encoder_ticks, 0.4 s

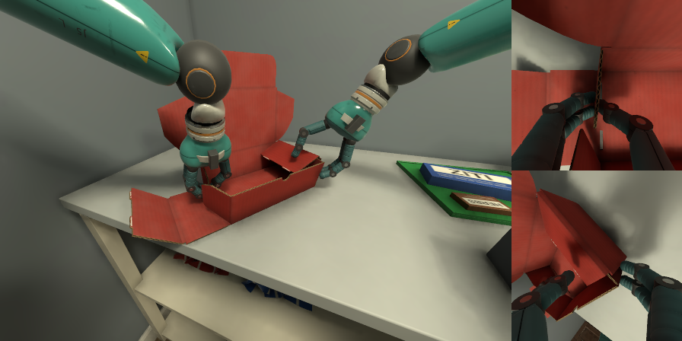R joints 90 54 -96 77 -52 45 -56, 568 -131 895, 12 51 -85, -17 -83 -53, 65, tips 0 -41 146, 12 42 147, -12 40 146. L joints 97 38 -101 92 -107 68 21, 519 106 852, 29 16 -94, 50 -87 0, 0, tips 0 6 144, 12 -7 146, -12 -8 146. Torso joints 483. Base. Head 0 28. Camera 199 0 1067, 88 0 -47, 0 -100 0
3075,2665,956,2920,1454,2561,1414,65,0,-41,146,12,42,147,-12,40,146,3151,2482,896,3100,836,2818,2289,0,0,6,144,12,-7,146,-12,-8,146,483,0,0,2048,2049,2366

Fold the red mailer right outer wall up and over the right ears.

3074,2650,961,2897,1458,2569,1408,63,0,-41,146,12,37,147,-12,40,147,3147,2482,896,3096,841,2813,2281,0,0,-23,124,12,17,134,-12,19,129,483,0,0,2048,2049,2366
